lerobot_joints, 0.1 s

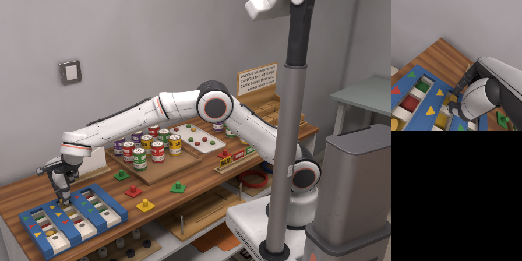R joints -69 43 69 -57 57 60, 424 688 64, 4 2 -100, 96 29 4, 8, tips 22 44 177, 22 84 178, 9 62 98, -14 58 87, -30 57 79. Torso joints 479. Base. Camera -713 709 820, 82 -38 -44, -42 -91 0
{"j1.pos": -69.5, "j2.pos": 43.0, "j3.pos": 69.4, "j4.pos": -56.6, "j5.pos": 57.4, "j6.pos": 60.1, "grip.pos": 6, "thumb_x.pos": 21.8, "thumb_y.pos": 44.2, "thumb_z.pos": 177.0, "index_x.pos": 22.5, "index_y.pos": 84.4, "index_z.pos": 178.1, "middle_x.pos": 9.4, "middle_y.pos": 61.9, "middle_z.pos": 98.4, "ring_x.pos": -13.9, "ring_y.pos": 58.0, "ring_z.pos": 87.4, "little_x.pos": -30.5, "little_y.pos": 56.7, "little_z.pos": 79.0, "t1.pos": 478.6, "forward.pos": 0.0, "left.pos": 0.0, "turn_left.pos": 0.0}

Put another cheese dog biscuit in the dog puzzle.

{"j1.pos": -69.5, "j2.pos": 43.1, "j3.pos": 69.4, "j4.pos": -56.7, "j5.pos": 57.3, "j6.pos": 60.3, "grip.pos": 7, "thumb_x.pos": 21.8, "thumb_y.pos": 42.7, "thumb_z.pos": 177.1, "index_x.pos": 22.5, "index_y.pos": 85.9, "index_z.pos": 178.1, "middle_x.pos": 9.3, "middle_y.pos": 61.7, "middle_z.pos": 98.8, "ring_x.pos": -14.2, "ring_y.pos": 58.5, "ring_z.pos": 87.8, "little_x.pos": -30.1, "little_y.pos": 56.7, "little_z.pos": 78.9, "t1.pos": 478.7, "forward.pos": 0.0, "left.pos": -0.1, "turn_left.pos": 0.0}
